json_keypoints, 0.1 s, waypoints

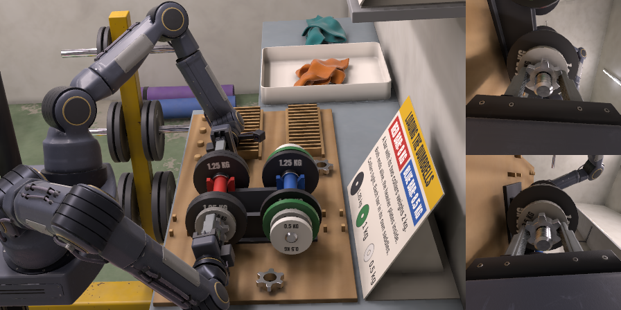R 429 -125 934, 0 100 0, -19 0 98, 52. L 428 138 934, 1 -100 0, -16 0 99, 52. Base. Camera 607 -1432 1853, -8 87 -49, 100 6 -7
{"right": {"points": [429.1, -244.9, 934.0, 436.1, -125.0, 898.4, 422.4, -124.8, 969.1]}, "left": {"points": [427.5, 257.7, 933.8, 422.5, 137.6, 969.3, 433.9, 137.7, 898.2]}, "base": [0.0, 0.0, 0.000]}

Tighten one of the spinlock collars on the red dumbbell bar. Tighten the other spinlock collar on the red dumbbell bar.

{"right": {"points": [429.5, -244.6, 932.9, 437.4, -124.4, 890.0, 421.8, -124.7, 976.8]}, "left": {"points": [428.2, 257.8, 933.0, 420.4, 138.0, 974.8, 435.3, 137.7, 891.9]}, "base": [0.7, -0.5, 0.000]}
